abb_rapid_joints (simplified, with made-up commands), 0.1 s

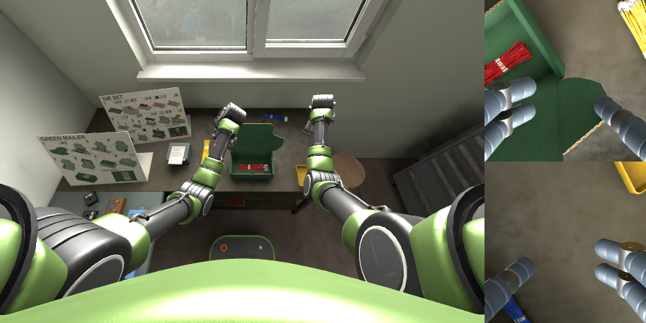R joints 10 29 72 -14 -65 -158, 691 -353 949, -2 1 -100, -86 51 2, 50, tips 0 -35 146, 12 33 147, -12 33 147. L joints -21 24 79 -36 -91 -112, 616 81 945, -3 -3 -100, 61 79 -4, 49, tips 0 33 145, 12 -32 146, -12 -33 146. Torso joints 713. Base. Head 0 62. Camera 99 -1 1700, 47 0 -88, 0 -100 0
T_ROB_R: MoveAbsJ [10.1,29.3,71.9,-14.1,-64.8,-157.8], v10, fine, tool0;
T_ROB_R: g_MoveTo 50.4;
T_ROB_R: Set_thumb [0.0,-34.7,146.0];
T_ROB_R: Set_index [11.5,32.9,146.6];
T_ROB_R: Set_middle [-11.5,32.7,147.0];
T_ROB_L: MoveAbsJ [-20.8,24.4,79.0,-36.0,-91.0,-111.7], v10, fine, tool0;
T_ROB_L: g_MoveTo 48.9;
T_ROB_L: Set_thumb [0.0,33.5,145.1];
T_ROB_L: Set_index [11.5,-32.4,146.3];
T_ROB_L: Set_middle [-11.5,-32.6,146.3];
Set_torso [713.4];
Set_base [0.0,0.0,0.0];
Set_head [0.0,62.0];

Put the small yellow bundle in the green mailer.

T_ROB_R: MoveAbsJ [10.1,29.3,72.0,-14.1,-64.8,-157.8], v10, fine, tool0;
T_ROB_R: g_MoveTo 50.7;
T_ROB_R: Set_thumb [0.0,-35.3,145.9];
T_ROB_R: Set_index [11.5,32.9,146.5];
T_ROB_R: Set_middle [-11.5,32.4,147.0];
T_ROB_L: MoveAbsJ [-16.0,30.7,73.9,-39.0,-99.0,-103.7], v400, fine, tool0;
T_ROB_L: Set_thumb [0.0,33.5,144.9];
T_ROB_L: Set_index [11.5,-32.3,146.2];
T_ROB_L: Set_middle [-11.5,-32.7,146.2];
Set_base [0.1,0.0,0.0];
